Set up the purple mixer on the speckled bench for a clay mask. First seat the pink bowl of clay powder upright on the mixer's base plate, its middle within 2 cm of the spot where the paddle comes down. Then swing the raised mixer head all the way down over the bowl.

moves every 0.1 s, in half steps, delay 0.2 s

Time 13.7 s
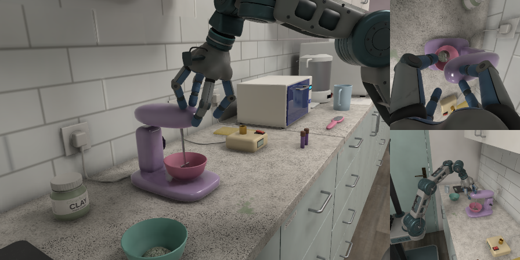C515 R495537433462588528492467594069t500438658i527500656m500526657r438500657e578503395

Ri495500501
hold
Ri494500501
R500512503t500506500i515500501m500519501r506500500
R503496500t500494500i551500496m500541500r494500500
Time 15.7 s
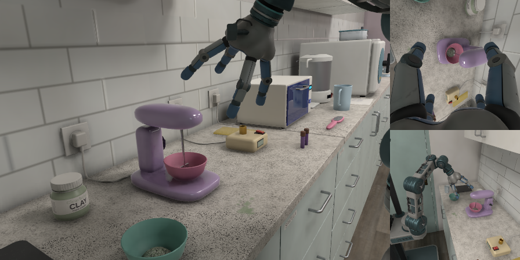C515 R513523419456583534494460591160t500406657i594500657m500593658r407500658e598494391

hold
hold
hold
hold
hold
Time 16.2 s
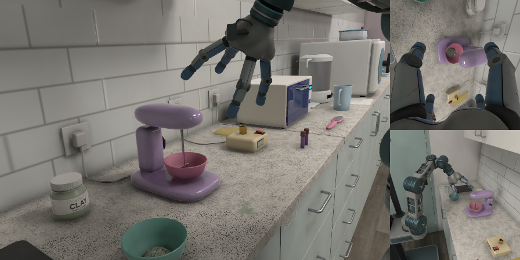C515 R513523419456583534494460592160t500406657i594500657m500593658r407500658e597494391

done
